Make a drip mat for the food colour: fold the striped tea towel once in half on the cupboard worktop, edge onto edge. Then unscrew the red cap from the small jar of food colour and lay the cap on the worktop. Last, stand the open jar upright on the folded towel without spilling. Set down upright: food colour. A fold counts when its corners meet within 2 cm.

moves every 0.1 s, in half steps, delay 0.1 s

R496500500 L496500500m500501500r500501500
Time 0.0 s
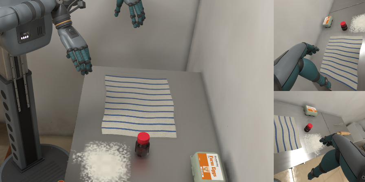C538 R460683514500600500571500430096t515488623i521606624m504606625r487607622l472604602e397633481 L501668577500600500429500570096t515512623i521394624m504394625r487393622l472396602e472653651

R506508498500496498500t500506501i500494501m500494500r500494500l500496502 L500512502500496500500t500494501i500506501m500506500r500506500l500504502
R524522495498490496500t500511501i500489501m500488500r500488500l500491504 L504530506500490500500t500489501i500511501m500512500r500512500l500509504
R544540492498484494500t500511501i500488501m500488500r500488500 L510554509500484498500t500488501i500512501m500512500r500512500
R562556491498478492500t500512500i500488500m500488500r500488500 L517578513500478498500t500487500i500512500m500512500r500512500
R576566488498474492500t500512500i500489500m500488500r500488500l501494503 L521594517500474500500t500488500i500511500m500512500r500512500l501506503
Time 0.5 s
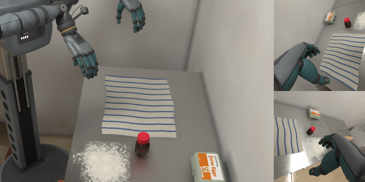C538 R468689513503600499577497436080t515499624i521593626m504594625r488595622l472596606e399637481 L503677579500600500423500563079t515500624i521406626m504406625r488406622l472404606e467651654

R583572486498472490500t500505500i500501500m500497500r500495500l501493503 L523602519500472500500t500496500i500499500m500503500r500506500l501507503
R585574486495470488500t501515500i500493500m500496500r500494500l501490502 L523604519500470498500t500485500i500507500m500504500r500506500l501510502
R585576486495468488500t500502500i500497500m500497500r500498500l500494501 L523604519500470498500t500498500i500503500m500503500r500502500l500506501
R583576486495468488500t500503500i500497500m500495500r500496500l500496500 L521604519500468500500t500497500i500503500m500505500r500503500l500504500
R583576486495468488500t500501500i500499500m500499500 L521602517500468500500t500499500i500501500m500501500
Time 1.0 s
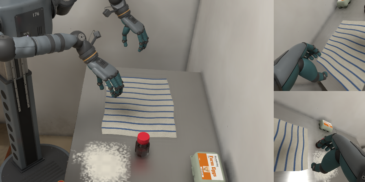C538 R492709509511599498591489460057t516513625i521584626m504585625r488584622l473586609e408652481 L510706584499600500408499540056t515487625i521416626m504415625r488416622l473414609e463647656

R578572488497470488500t501521497i500490499m500496499l500499500 L523594515500470498500t501480497i500510499m500504499l500501500
R570566489497472488500t499500500i500498500m500498500 L521586515500470498500t500501500i500502500m500501500
R562562489495470488500t499495500 L517576515500470498500m500501500
R558562489495468488500i500504500 L515568513500470498500i500496500
R550554492497472488500t500495500e528560543 L512558509500472498500
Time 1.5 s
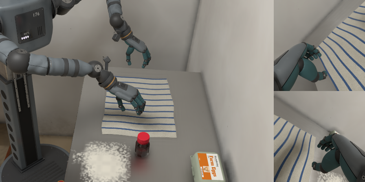C538 R512729506520598499597480489052t515515624i521581626m504582625r488582622l473584609e416667487 L517730588500600500401500512052t515486625i521419626m504418625r488417622l473416609e473654651

R538542492498478490500e524560543 L510544508502476498500
R520528495498486492500e516542531 L504526506502486500500
R506510498e507520518 L500510502500494500500
hold
hold
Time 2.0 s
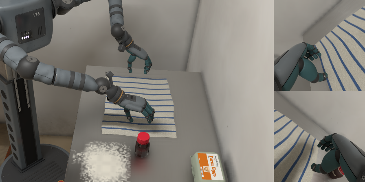C538 R521737504526597501597474503055t515512624i521582625m504582625r488582622l473584609e420678495 L519739589500600500400500497055t515488625i521418625m504418625r488417622l473416609e478661648

hold
hold
R494498502 L496498500
R490496502
R490496502 L496496500
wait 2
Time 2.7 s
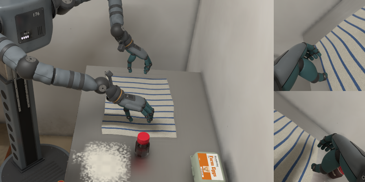C538 R520737505526597501596474503055t515512624i521582625m504582625r488582622l473584609e420678494 L519739589500600500400500497055t515488625i521418625m504418625r488417622l473416609e478661648

hold
R494514502 L496516502
R494532502e499532516 L496534502
R494540504e505538522 L496540502
R494538504e507530524 L496538502
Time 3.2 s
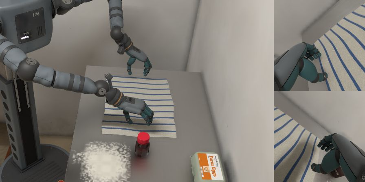C538 R520741505526597501597474503055t515512624i521582625m504582625r488582622l473584609e420681496 L519744589500600500400500497055t515488625i521418625m504418625r488417622l473416609e479662647

R494528502e505518520 L496530502
R492522500e505512516 L496524500
R492518502e505510514 L498520500
R494516502e507508516 L496518500
R494508502e509504512 L496510500
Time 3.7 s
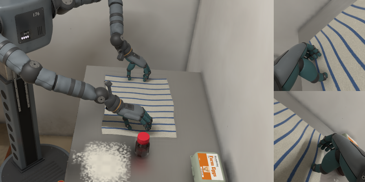C538 R520749505526596501596474503054t515512624i521582625m504582625r488582622l473584609e421686500 L519751590500600500400500497056t515489624i521418625m504419625r488417622l473416609e481666645

R494508502
Rt501498500
hold
hold
R488508503500502504500t501497501 L496508500500504500500t501499500
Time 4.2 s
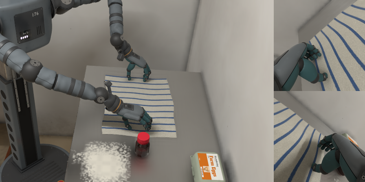C538 R520749505526597501597474503054t514513624i521582625m504582625r488582622l473584609e422686501 L519751590500600500400500497055t515489624i521418625m504418625r488417622l473416609e481667645

R476510501500506508500 L496508500500508500500m500499501
R464510502501512512500t502495501e485496473 L494508502500510500500
R458510502501514514500t502492501e481504473 L494508502500512500500
R462510500501514512500e483508479 L494508502502512500500t499498500
R470508499500510508500t501491500e487510487 L494508502502510500500t499498500
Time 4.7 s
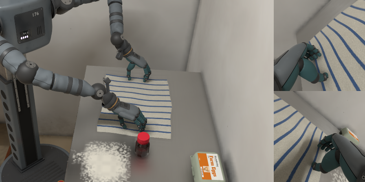C538 R513749506517599499598483495051t516516625i521582625m504582625r488582622l473584609e419684496 L519751589500600499400500505056t517489624i521418625m504419625r488417622l473416609e480665645

R482504501500506504500t500491500e490508492 Lt498498500m500498501
R490496498500502504500t500491500e496506498
R496490498500500510500e506500508
R500484500501500514500t500499500e517490517 Lt497498500
R500486502500500510500t499504500
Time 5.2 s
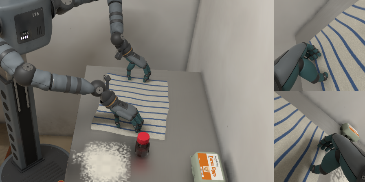C538 R510749505509600499599491491061t516506625i521582625m504582625r488582622l473584609e417685494 L519751589501600500400501508055t516488624i521418625m504419625r488417622l473416609e480665646

R498492502500500504500t499505500 Lm500498501
hold
Lm500497501
Rt500501500
hold
R498500498 Lt498499501
hold
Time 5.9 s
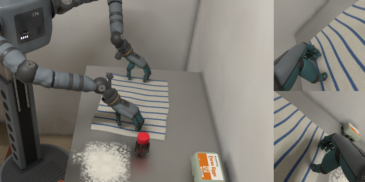C538 R510747506506600499599494491056t515511625i521582625m504582625r488582622l473584609e419684496 L519751589501600500400501508054t515488624i521418625m504419625r488417622l473416609e480665646

hold
R498498502 Lt499500500
hold
hold
R496504500500502506500
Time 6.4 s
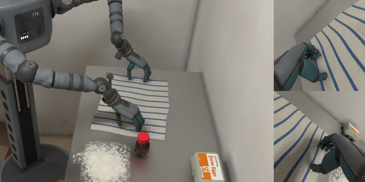C538 R510747506506600499599494491056t515511625i521582625m504582625r488582622l473584609e419684496 L519751589500600500400500508054t515487625i521418625m504418625r488417622l473416609e480664646

R494512500500504510500
R494520502500502508500 Lt499500500m501498501
R494522502
R496514502
Lt499501500
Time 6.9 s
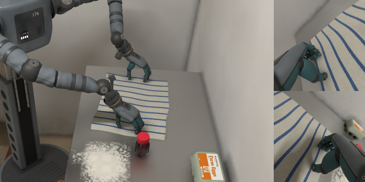C538 R510751506500600500599500490056t515511625i521582625m504581625r488582622l473584609e421685500 L519751589501600500400501508055t515488625i521418625m504418625r488417622l473416609e480664646

Lm500498501
Rt500503500i500497500m500497500r500497500l500497500 Lt499498499i500503500m499502500r500503500l500503500
Rt500505500i500495500m500495500r500495500l500495500 Lt500496500i500505500m499505500r500505500l500505500
R494508500i500495500r500495500l500495500 Lt500495500i500505500r500505500l500505500
Ri500495500m500495500r500495500l500495500 Li500505500m500505500r500505500l500505500
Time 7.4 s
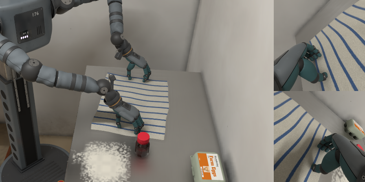C538 R510751506500600500599500490052t514512625i521579625m504578625r488579622l473580609e422685500 L519751589501600500400501508052t515487624i521422625m504420625r488421622l473419609e480665646

Rt501505500i500495500m500495500r500495500l500495500 Lt500495500i500505500m500505500r500505500l500505500
Ri500495500m500495500r500495500l500495500 Li500505500m500505500r500505500l500505500
Rt501505500i500495500m500495500r500495500l500495500 Lt500495500i500505500m500505500r500505500l500505500
Rt501505500i500495500m500495500r500495500l500495500 Lt500495500i500505500m500505500r500505500l500505500
Rt501506500i500495500m500495500r500495500l500495500 Lt500494500i500505500m500504500r500505500l500505500
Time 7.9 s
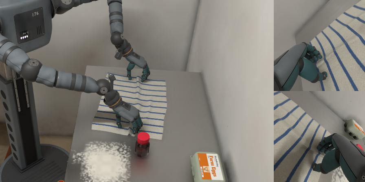C538 R510751506500600500599500490042t514514624i521572625m504571625r488571622l473573609e422685500 L519751589500600500400500509043t515486624i521428625m504427625r488428622l473427609e480665646

Rt501506500i500495500m500495500r500495500l500495500 Li500505500m500504500r500505500l500505500
Rt500506500i500495500m500495500r500495500l500495500 Lt500494500i500505500m500504500r500505500l500505500
Rt500506500i500495500m500495500r500495500l500495500 Lt501493500i500505500m500504500r500505500l500505500
Rt500507500i500495500m500495500r500495500l500495500 Li500505500m500504500r500505500l500505500
Rt501507500i500495500m500495500r500495500l500495500 Lt501493500i500505500m500504500r500505500l500505500
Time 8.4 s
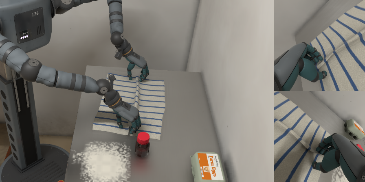C538 R510751506500600500599500490030t514519625i521565625m504563625r488564622l472565609e422685500 L519751589500600500400500509032t514482625i521436625m504434625r488436622l472435609e480665646

Rt501507500i500495500m500495500r500494500l500495500 Lt501493500i500505500m500504500r500505500l500505500
Rt501508500i500495500m500495500r500494500l500495500 Lt500492500i500505500m500504500r500505500l500505500
Rt500508500i500495500m500495500r500494500l500495500 Lt500492499i500505500m500504500r500505500l500505500
Rt500508500i500495500m500495500r500494500l500495500 Lt500491499i500505500m500504500r500505500l500505500
Rt500509499i500494500m500495500r500494500l500495500 Lt501492500i500505500m500504501r500505500l500505500
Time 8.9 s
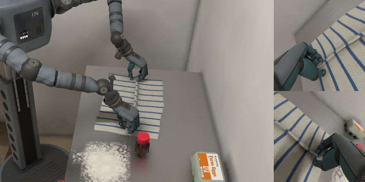C538 R510751506500600500599500490014t514527625i521557626m504555625r488554622l472556609e422685500 L519751589500600500400500509017t514474624i521444625m504441625r488444622l472444609e480665646

Rt501509499i500494500m500495500r500494500l500495500 Lt501494500i500505500m500504500r500505500l500505500
Rt501509500i500494500m500495500r500495499l501495500 Lt501494500i500505500m500505500r500506500l500505500
Rt501507500i500494499m500494500l501496500 Lt501493500i500506499m500505500r500506500l501504500
Rt500506500i500495499 Lt501493500i500506499m500505500
Rt500506500 Lt500493500m500505500
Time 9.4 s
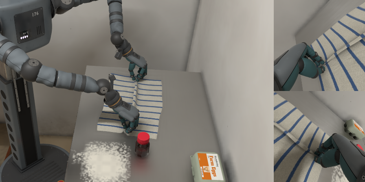C538 R510751506500600500599500490000t515535625i521549625m504548626r488547621l473550609e422685500 L519751589500600500400500509003t515467625i521451625m504448625r488453622l473450609e480665646

Rt501509497i500495498m500498498 Lt500498499m500505500l500501500
Rt502515495i499492497m500496497 Lt501493498m500501499
Rt502520493i499490496m501495497 Lt501487497i500505498m500502499
Lt502481495i499507497m500502498
Lt502481494
Lt502481494i499508497m501503499
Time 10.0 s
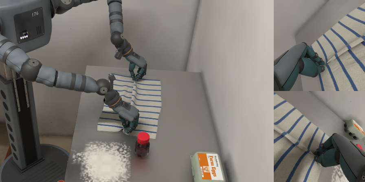C538 R510751506500600500599500490000t515537625i523548625m505547625r488547621l473549609e422685500 L518751589500600500400500509000t514466625i521452625m504451625r488453622l472451609e480665646

Rm500495498 Lm501503499
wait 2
R496504500500502498500 L500502502500502500500
R498496498 L502494502
R498482498500502494500 L506482500500502496500
R496470498500502492500 L506470498
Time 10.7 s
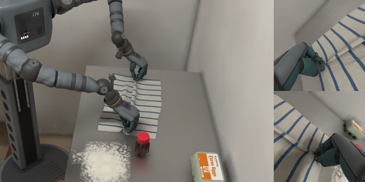C538 R510750506501600500599499489000t515537625i523548625m504547626r488547621l473549609e421685499 L520750590500600500400500510000t515465625i522452625m504452625r488453622l472451609e480664646

R494466498500502490500 L502466498500502496500i498509496
R494472500500502492500 L502472498500504496500
R496484502 L500484500
hold
hold
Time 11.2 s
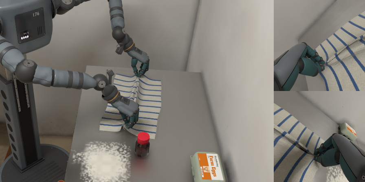C538 R510744506507600499599493487000t515537625i523548625m504547626r488547621l473549609e419682494 L521744589503600500401503512000t515464625i522451625m504451625r488453622l472451609e478661648

hold
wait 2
R494500498
L496500500
hold
hold
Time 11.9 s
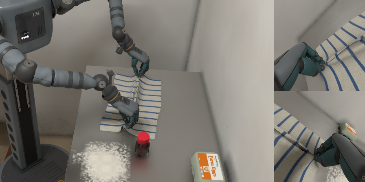C538 R510744505507600499599493487000t515537625i523548625m504547626r488547621l473549609e419682494 L521744589503600499401503512000t515464625i522451625m504451625r488453622l472451609e478661648

hold
R496488500500500496500 L500490498
R498478500500502494500 L504478498500502498500
R500468498498504492500 L512468495500504496500
R502464498497504488500 L520464493500506496500
R504462498497506486500 L528462491500508496500
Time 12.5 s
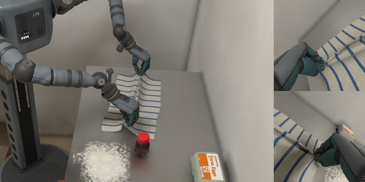C538 R511739505512599498598488486000t515537625i523548625m504547626r488547621l473549609e417679491 L523739588504600499401504514000t515464625i522451625m504451625r488453622l472451609e477659649

R506464496497508486500 L533462488498508494500
R510460496495510484500 L541460486498510494500
R514456493495512482500 L549456484498512494500
R514454493495514480500 L555452479498514492500
R514452491493514478500 L557450479498514492500
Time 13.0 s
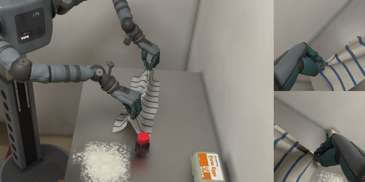C538 R515729504525597493594474479000t515537625i523548625m504547626r488547621l473549609e416678490 L534729585508600497403508522000t515464625i522451625m504451625r488453622l472451609e477659648

R516450493493514478500 L559450479500514492500
R516454493495514478500 L557452479500514492500
R514460495495512482500 L551456481498514492500
R510466496495512484500 L541462486498512494500
R508472498497508488500 L530472491500508494500
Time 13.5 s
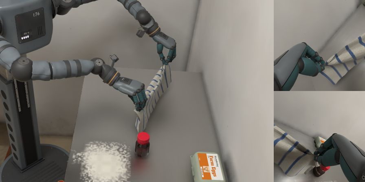C538 R521717501541590484584456469000t515537625i523548625m504547626r488547621l473549609e417677490 L550717579514599494407515535000t515464625i522451625m504451625r488453622l472451609e481663645

R504482498498504492500 L518482493500504496500
L508490496
R496496498500502498500 L500496500500502498500
L496498500
hold
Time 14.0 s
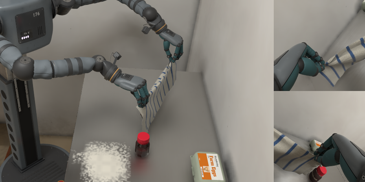C538 R523712500546586480579450466000t515537625i523548625m504547626r488547621l473549609e418677491 L556712577516598493410518539000t515464625i522451625m504451625r488453622l472451609e483665643

hold
R496500500
hold
hold
hold
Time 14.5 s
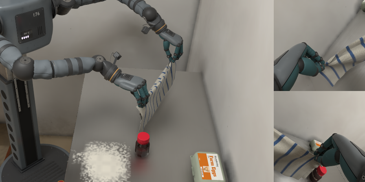C538 R523712501546587480580450466000t515537625i523548625m504547626r488547621l473549609e418677491 L556712577516598493410518539000t515464625i522451625m504451625r488453622l472451609e483665643

hold
hold
hold
hold
hold
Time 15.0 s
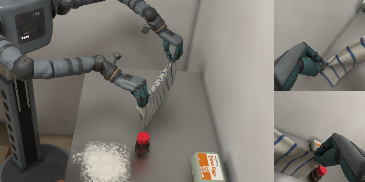C538 R523712501546587480580450466000t515537625i523548625m504547626r488547621l473549609e418677491 L556712577516598493410518539000t515464625i522451625m504451625r488453622l472451609e483665643

hold
hold
hold
hold
hold
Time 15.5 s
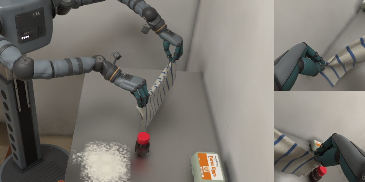C538 R523712501546587480580450466000t515537625i523548625m504547626r488547621l473549609e418677491 L556712577516598493410518539000t515464625i522451625m504451625r488453622l472451609e483665643

hold
hold
hold
hold
hold
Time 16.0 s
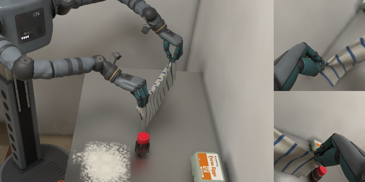C538 R523712501546587480580450466000t515537625i523548625m504547626r488547621l473549609e418677491 L556712577516598493410518539000t515464625i522451625m504451625r488453622l472451609e483665643

hold
hold
hold
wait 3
R496508500e506494506 L492506502
R496518500e506490506 L490514502
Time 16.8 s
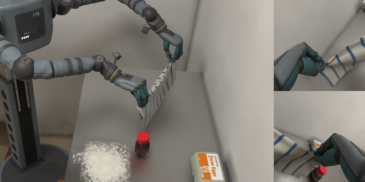C538 R523712501546587480580450466000t515537625i523548625m504547626r488547621l473549609e418677491 L556712577516598493410518539000t515464625i522451625m504451625r488453622l472451609e483665643

R496524502e506494508 L488518505
R496524502e513492511 L486520505
R496524500e508488510 L486520505
R496520500e508492510 L488516503
R496510498e506496508 L492508502
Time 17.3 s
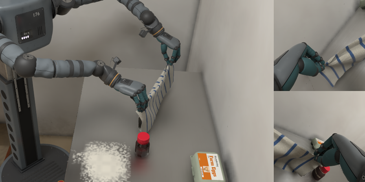C538 R523719501546586480580450466000t515537625i523548625m504547626r488547621l473549609e419674492 L554717578516598493410518539000t515464625i522451625m504451625r488453622l472451609e482664644

R496502500
hold
hold
hold
hold
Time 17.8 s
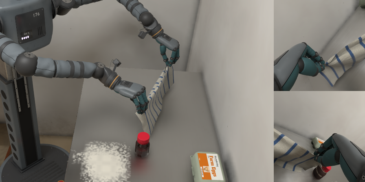C538 R523720501546586480579450466000t515537625i523548625m504547626r488547621l473549609e420673493 L553719579516598493410518539000t515464625i522451625m504451625r488453622l472451609e481664644

hold
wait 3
R492496502502500504500 L492500500500498502500
R486494503504498510500e500496498 L486502505
R480490505505496516500e496496494 L476502509502498502500
R476488507507496520500e496490494 L471502511502496504500
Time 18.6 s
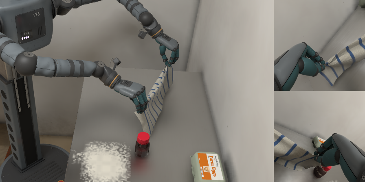C538 R522720501543588482582453466000t515537625i523548625m504547626r488547621l473549609e419673492 L552719579515599493409517538000t515464625i522451625m504451625r488453622l472451609e481664645

R472488509509496522500e500482496 L467502512502496506500
R471490511509496526500e502476500 L467506514502496506500
R469492512511498527500e506480504 L465506516502498506500
R469496514511500525500e506490506 L465506514502500508500
R467500514509500524500e506498506 L467506514502500508500
